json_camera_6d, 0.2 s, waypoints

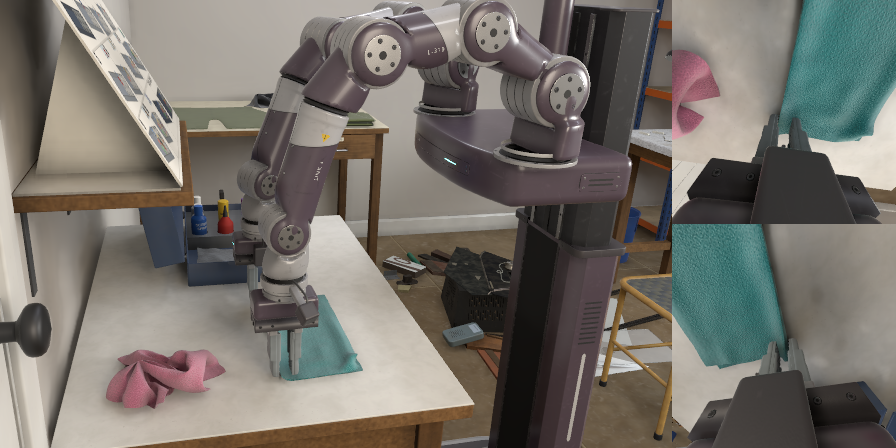R -142 133 1224, -4 94 34, -97 5 -24, 15. L -80 217 1007, -3 94 34, 97 -6 25, 18. Base. Camera 574, 3 -94 -35
{"right": {"position": [-0.142, 0.133, 1.224], "rotation": [0.244, 0.341, -0.908, -0.969, 0.048, -0.242], "gripper": 0.015}, "left": {"position": [-0.080, 0.217, 1.007], "rotation": [-0.255, -0.340, 0.905, 0.967, -0.061, 0.249], "gripper": 0.018}, "base": [0.000, 0.000, 0.000]}

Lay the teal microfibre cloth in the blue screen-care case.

{"right": {"position": [-0.143, 0.133, 1.224], "rotation": [0.244, 0.341, -0.908, -0.969, 0.049, -0.242], "gripper": 0.029}, "left": {"position": [-0.081, 0.217, 1.006], "rotation": [-0.255, -0.340, 0.905, 0.967, -0.061, 0.249], "gripper": 0.028}, "base": [0.000, 0.000, 0.000]}
